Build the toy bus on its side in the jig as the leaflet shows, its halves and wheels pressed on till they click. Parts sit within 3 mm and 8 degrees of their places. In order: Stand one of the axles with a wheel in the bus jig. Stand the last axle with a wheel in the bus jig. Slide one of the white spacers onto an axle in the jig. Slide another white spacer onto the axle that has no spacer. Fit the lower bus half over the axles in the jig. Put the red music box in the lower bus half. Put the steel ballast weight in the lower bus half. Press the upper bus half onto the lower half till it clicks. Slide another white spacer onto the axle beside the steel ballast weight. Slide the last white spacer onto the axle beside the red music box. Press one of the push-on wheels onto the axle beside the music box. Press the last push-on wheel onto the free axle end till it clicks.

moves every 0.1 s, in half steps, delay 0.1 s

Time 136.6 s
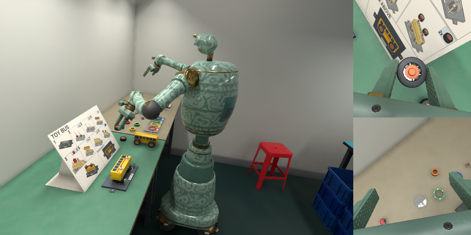C521 R442599745447576537558500582110e541572708 L429644539460584463431499572042e483590493

L553478410498462498500
L549480410498462498500
L547486408498464500500
L541496404498472500500
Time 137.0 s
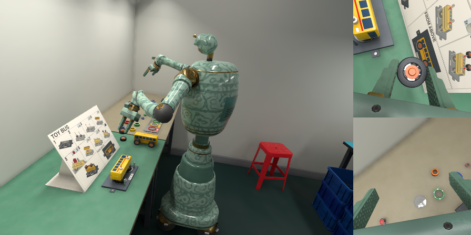C521 R442599745447576537558500582110e541572708 L440639520472584453414500551042e501592487

L533506398498480500500
L527514396498488500500e602536509
L525520396498492500500e600546523
L523524396498494500500e586544529
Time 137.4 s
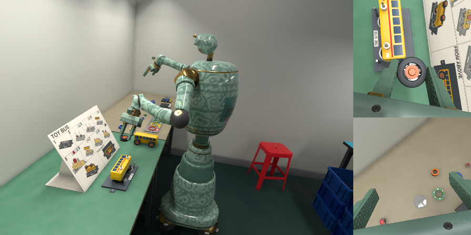C521 R442599745447576537558500582110e541571708 L447641498479584450408500539042e522599488

L523524398498494500500e568528523
L521520408500496502500e552520522
L519518420500496502500e538514518
L514518444e522508510
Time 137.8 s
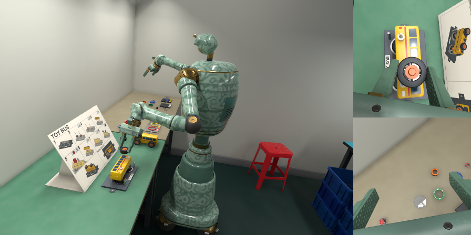C521 R442599745447576537558500582110e541572708 L451646477480584449407500536042e534604493

L508518468
L504512486
hold
hold
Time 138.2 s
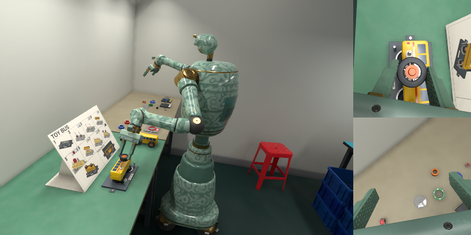C521 R442599745447576537558500582110e541572708 L453649471480583448406499535042e535604493

hold
L498502486
L496504472
L494504466
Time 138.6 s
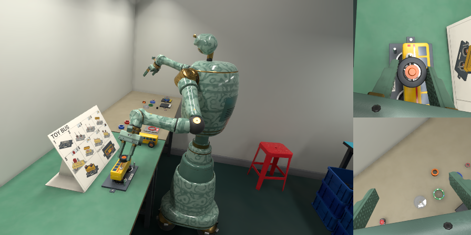C521 R442599745447576537558500582110e541572708 L452649468481583448406500535042e535603493

L494504468
L496506476
L498510486
L500512494
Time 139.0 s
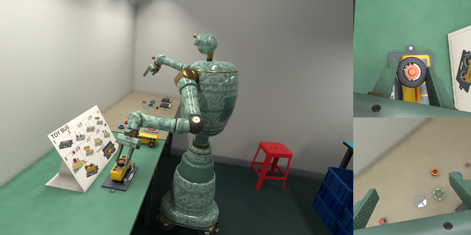C521 R442599745447576537558500582110e541572708 L451651462480583448406500535042e534602492

L500514498
L500516500
L500516500
L502516502
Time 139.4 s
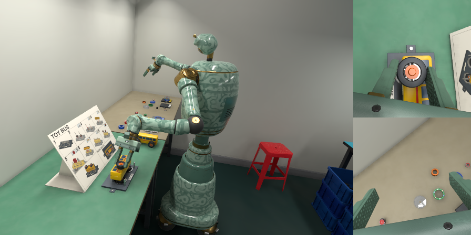C521 R443599745447576537558500582110e541572708 L451655462480583448406500535042e534603493

L502516502
L500524500
L500528500
L500528500
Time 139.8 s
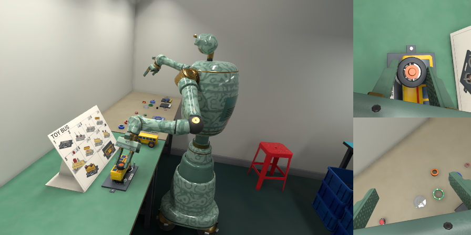C521 R443599746447576537558500582110e541572708 L451655462480582446406500535042e534604493

hold
hold
L500514500502500498500
L500502500500500500516
L500500500
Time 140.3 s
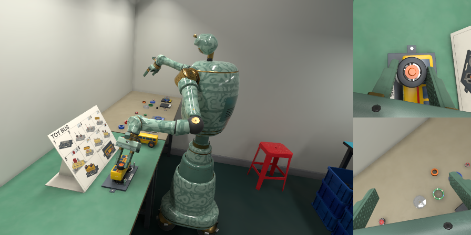C521 R443599745447576537558500582110e541572708 L451655463480582446406500535047e534604493

hold
hold
L502496502
L500478502
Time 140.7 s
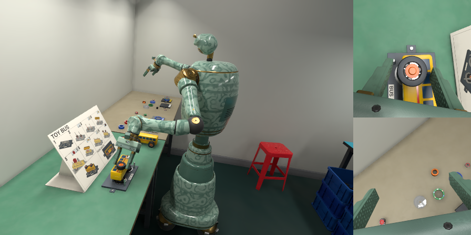C521 R443599745447576537558500582110e541572708 L451655463480582446406500535058e534604493

L496462508500502500500
L486466536500514498500e496496498
L476480566502526498500
L469496586502532500500
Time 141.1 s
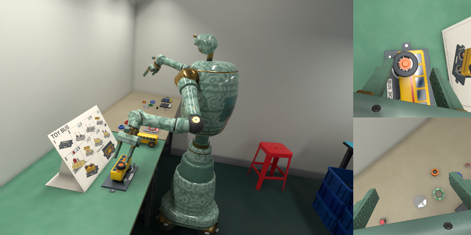C521 R443599745447576537558500582110e541571708 L448648471475582449410500545058e534602492

L465508594502534500500
L465512598502536498500
L469512600502536498503
L475512600502536498500e478510502
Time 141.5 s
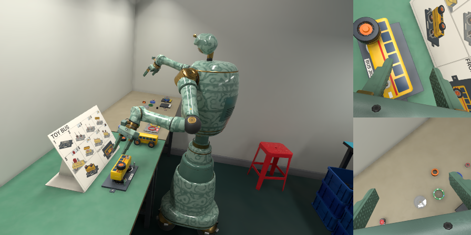C521 R442599745447576537558500582110e541571708 L441651492463583458426501567061e529603492

L481510600502538498504e478510504
L485510602504538498500
L487512602504536498503
L489512602502536500500
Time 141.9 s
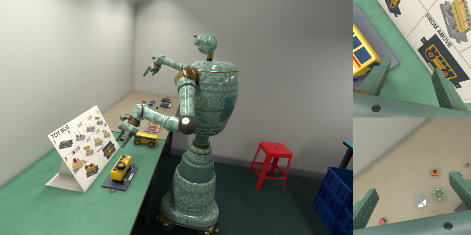C521 R443599745447576537558500582110e541571708 L437653515455584471447501585068e523605493

L491512602502538500500
L495512602502538498500
L497512602502536496500e456516512
L503510604502536498500
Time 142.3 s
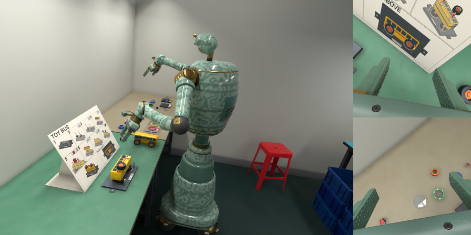C521 R443599745447576537558500582110e541571708 L435656538450585486473501596068e514608494

L509510604502538498503
L513512604500538498500
L513512602500536498500e458524530
L507520588502530498500e464526532
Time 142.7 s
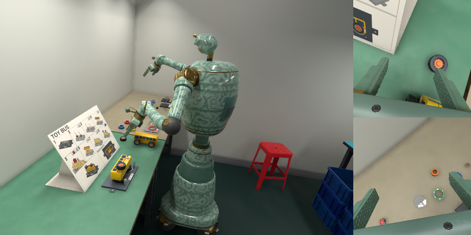C521 R442599745447576537558500582110e541571708 L437659561449586500502501600071e504612500

L499528568502522498500e470522528
L490530540502514498500e480514520
L488526516
L492514502
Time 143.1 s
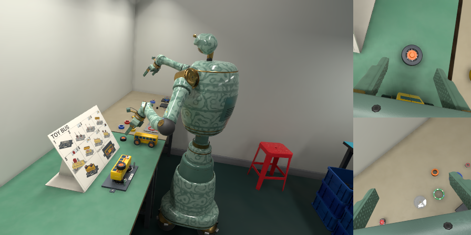C521 R442599745447576537558500582110e541572708 L436665571450586506513500599071e499616505

L498504498
hold
hold
L490516500
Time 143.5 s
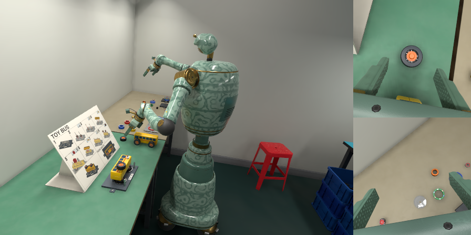C521 R442599745447576537558500582110e541572708 L436665571450586507513500599071e499616505

L478536502
L474544502
L474542502
L480534502
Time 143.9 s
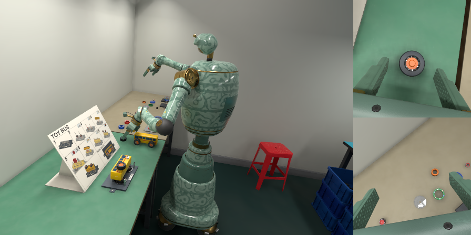C521 R442599745447576537558500582110e541572708 L430675572450586507513500599071e496617508

L486524502
L492512502
L498504500
L500504500
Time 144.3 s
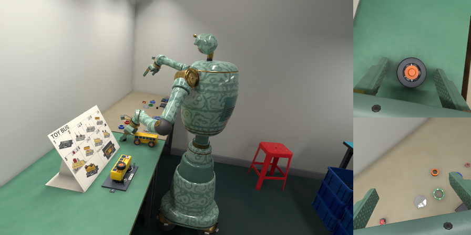C521 R443599745447576537558500582110e541571708 L428678572450587507513500599071e495618509

hold
hold
L502502498500500502463
hold
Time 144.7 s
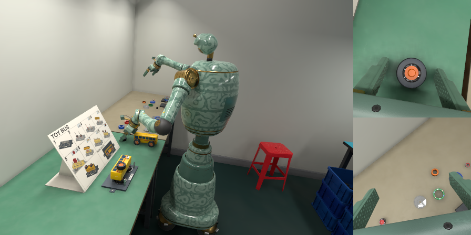C521 R443599745447576537558500582110e541572708 L428678572451587507513500599059e495618509

hold
hold
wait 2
L502482496
L504464488500496502500e510494488
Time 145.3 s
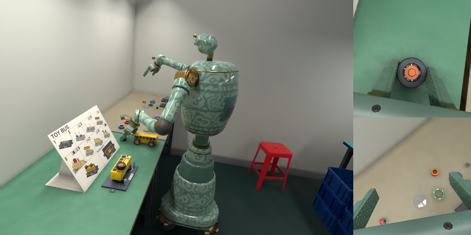C521 R443599745447576537558500582110e541572708 L428678572451587507513500599043e495618509

L514458462500486500500
L526460436500478500500
L531464420500472502500
L533468410500470500500e558474458
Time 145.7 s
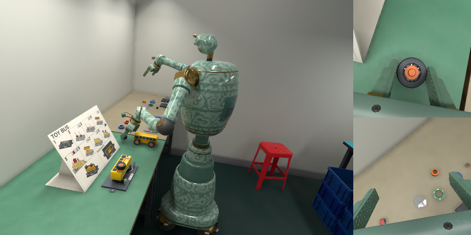C521 R442599745447576537558500582110e541571708 L432669562449586501501499600043e502613501

L535470406498468500500
L537472406498468500500
L537470406498468500500
L535470406498466500500
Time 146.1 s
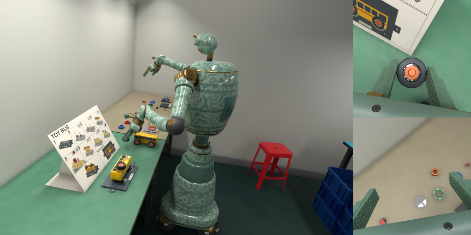C521 R442599745447576537558500582110e541572708 L439662541451586489478500598043e516606493

L535470406500466500500e572474485
L537470406500468500500e576478493
L537470406498468502500e584500513
L537470406498468502500e588524537
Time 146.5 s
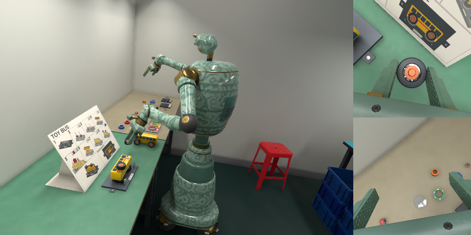C521 R442599745447576537558500582110e541572708 L447655520455586477455499589043e533602492

L539470406498468500500e576530547
L537472410498468500500e560528546
L533476418498472500500e542522538
L529482432500476500500e526508520
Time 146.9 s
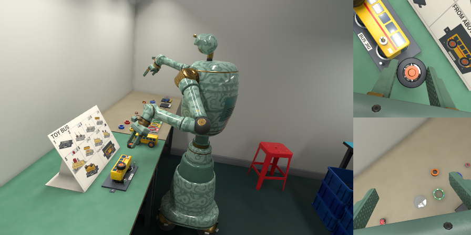C521 R443599745447576537558500582110e541571708 L455649501461586467435500576043e547607501

L520498456500484500500
L510514478498492500500
L504512492
hold
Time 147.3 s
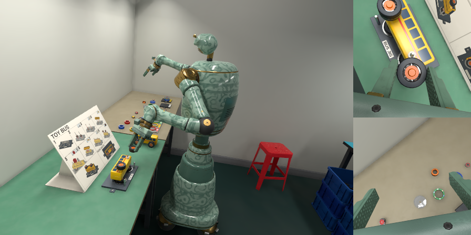C521 R442599745447576537558500582110e541572708 L459649492464585462428500569043e550608502

hold
L490500490
L480502480
L476502478
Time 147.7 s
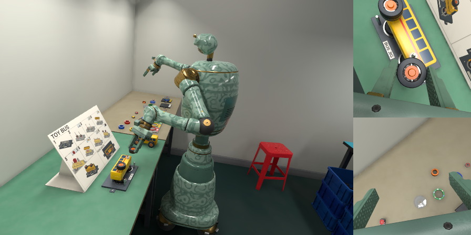C521 R443599745447576537558500582110e541572708 L458649491464585462428500569043e548607501

L476502478
L484506484500500500500
L494510492
L498512498
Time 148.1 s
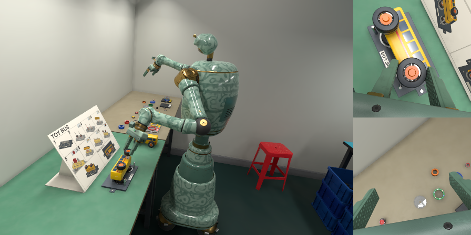C521 R442599745447576537558500582110e541572708 L453650487465586462428500569043e544607499

L500512500e500510510
L500514500
L500516500
L502518502
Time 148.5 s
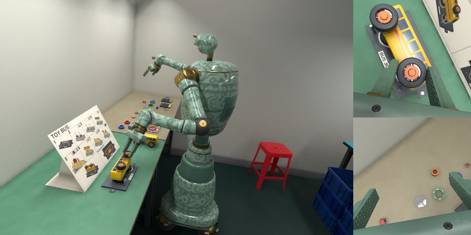C521 R443599745447576537558500582110e541571708 L453654486464586462428500569043e544609501

L502516500
L500522500
L500526500
L500526500
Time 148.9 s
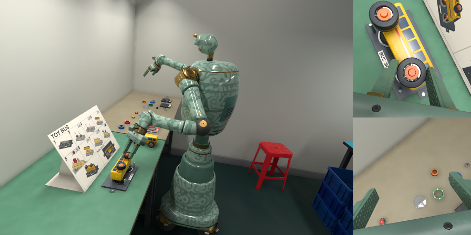C521 R443599746447576537558500582110e541571708 L453655486463585461428501569043e545609501

L500526500
hold
hold
L500512500504500498500
L500502500502500500515
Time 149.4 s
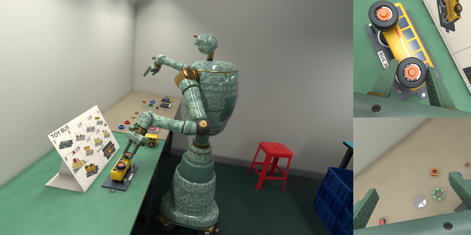C521 R443599745447576537558500582110e541572708 L453655486463584461428500569043e545609501

L500500500
hold
L500498502500500500500
L500494500
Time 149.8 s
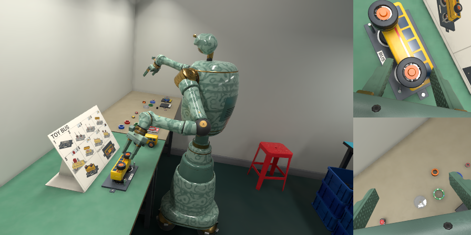C521 R443599745447576537558500582110e541572708 L453655487463584461428500569058e545609501

L500478498
L496458494e492490488
L480450474e476486478
L460454448e458478466
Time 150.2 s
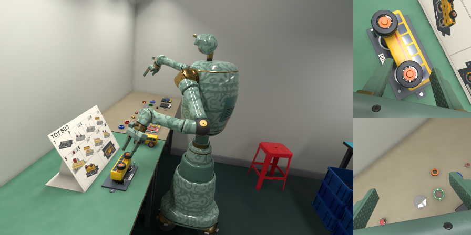C521 R443599745447576537558500582110e541572708 L451647484463584461428500569058e543607498

L445462430e446474462
L441470424e442476466
L445474428e444482474
L452476438e450484480
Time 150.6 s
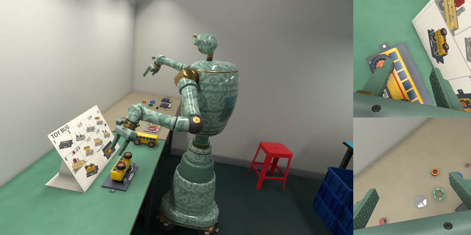C521 R442599745447576537558500582110e541572708 L439641468463585461428500569058e530602491

L464480454e462486486
L478488470e476492494
L490494486
L498498496
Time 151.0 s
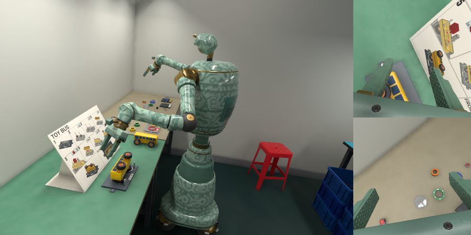C521 R442599745447576537558500582110e541571708 L433638461463585461428500569058e524600489

hold
hold
hold
hold
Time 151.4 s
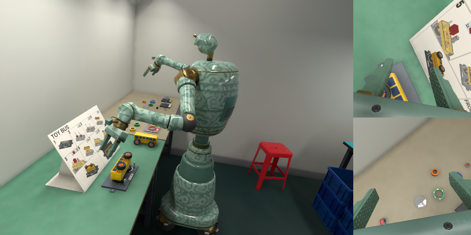C521 R442599745447576537558500582110e541571708 L433638461463584461428500569058e524600489

hold
hold
hold
hold
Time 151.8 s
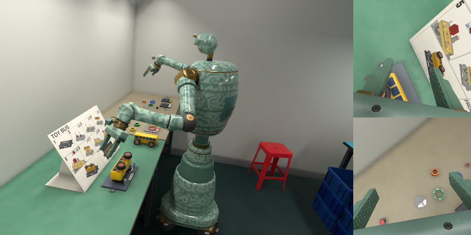C521 R442599745447576537558500582110e541571708 L433638461463584461428500569058e524600489

done
